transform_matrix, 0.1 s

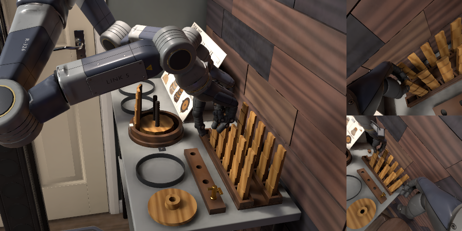R 398 -371 274, 0 0 -100, 94 34 0, 26, tips 15 26 124, 24 67 125, 6 67 125, -10 40 66, -21 39 59. L 536 -78 161, 0 0 -100, -100 1 0, 5, tips 15 -37 124, 23 -57 125, 7 -56 126, -10 -40 62, -21 -39 56. Base. Camera 149 -1027 703, 21 84 -50, 97 -23 3
right matrix: -0.338 0.941 -0.001 0.398 0.941 0.338 0.000 -0.371 0.000 -0.001 -1.000 0.274; gripper: 0.026; thumb: 0.015 0.026 0.124; index: 0.024 0.067 0.125; middle: 0.006 0.067 0.125; ring: -0.010 0.040 0.066; little: -0.021 0.039 0.059
left matrix: -0.010 -1.000 0.000 0.536 -1.000 0.010 -0.003 -0.078 0.003 0.000 -1.000 0.161; gripper: 0.005; thumb: 0.015 -0.037 0.124; index: 0.023 -0.057 0.125; middle: 0.007 -0.056 0.126; ring: -0.010 -0.040 0.062; little: -0.021 -0.039 0.056
base: 0.000 0.000 0.000

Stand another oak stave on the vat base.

right gripper: 0.025; thumb: 0.015 0.027 0.124; little: -0.021 0.039 0.060
left matrix: -0.019 -1.000 -0.001 0.534 -1.000 0.019 -0.002 -0.075 0.002 0.001 -1.000 0.189; gripper: 0.000; thumb: 0.017 -0.055 0.118; index: 0.022 -0.048 0.122; middle: 0.006 -0.046 0.122; ring: -0.010 -0.040 0.059; little: -0.020 -0.039 0.054
